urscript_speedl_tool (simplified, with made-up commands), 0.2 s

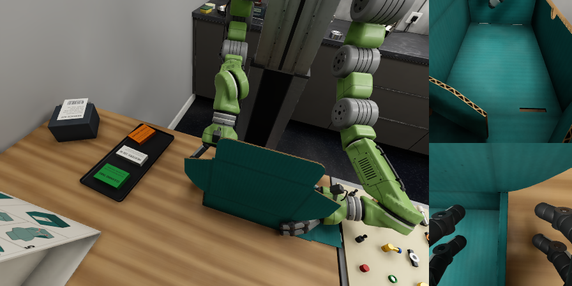R 32 469 305, -14 77 -63, -97 1 23, 69, tips 19 -43 146, 18 43 147, -18 43 146, -18 -47 147. L 242 513 272, -89 35 27, 29 -1 96, 126, tips 19 82 140, 18 -84 139, -18 -83 140, -18 81 141. Base. Camera 1427, 6 73 68, 100 -9 0

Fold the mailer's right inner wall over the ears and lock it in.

right: speedl(in_tool([0.019, -0.026, -0.139, 0.63, -0.81, -1.31]), a=5)
right: rq_move(114)
right: set_thumb([0.000, 0.000, 0.000])
right: set_index([0.000, 0.000, 0.000])
right: set_middle([0.000, 0.000, 0.000])
right: set_ring([0.000, 0.000, 0.000])
left: speedl(in_tool([0.000, 0.000, 0.000, 0.00, 0.00, 0.00]), a=5)
left: rq_move(0)
left: set_thumb([0.000, 0.011, -0.007])
left: set_index([0.000, -0.020, -0.009])
left: set_middle([0.000, -0.014, -0.003])
left: set_ring([0.000, 0.014, -0.010])
set_base([0.000, 0.000, 0.00])
